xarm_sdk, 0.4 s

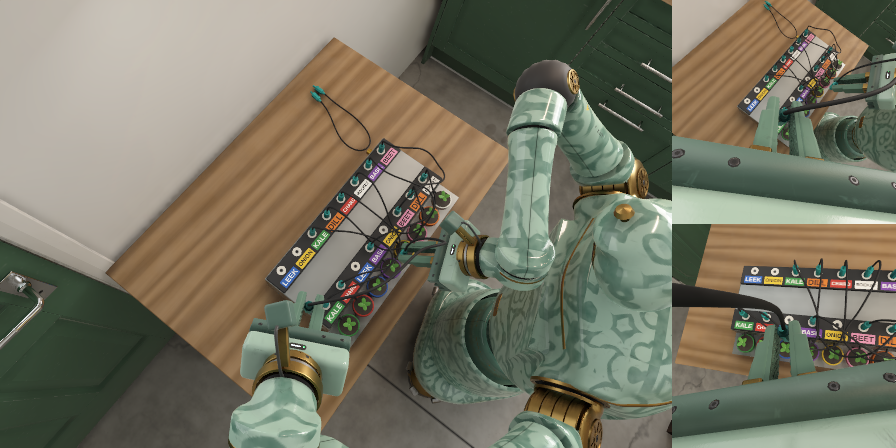R 444 69 276, 68 4 -73, 6 -100 0, 12. L 559 248 466, 15 -69 -71, -98 -21 0, 12. Base. Camera 522 321 1030, 8 -32 -95, -92 -38 5
right.set_servo_cartesian([443.8, 69.2, 276.2, 180.0, -42.9, 3.3])
right.set_gripper_position(91)
left.set_servo_cartesian([559.5, 247.6, 465.6, -179.9, -45.1, -78.2])
left.set_gripper_position(93)
base.move(0.0, 0.0, 0.0)

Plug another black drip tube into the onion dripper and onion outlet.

right.set_servo_cartesian([449.3, -22.1, 306.3, 179.1, -43.6, -3.3])
right.set_gripper_position(0)
left.set_servo_cartesian([601.7, 212.0, 378.1, -180.0, -45.0, -80.2])
left.set_gripper_position(0)
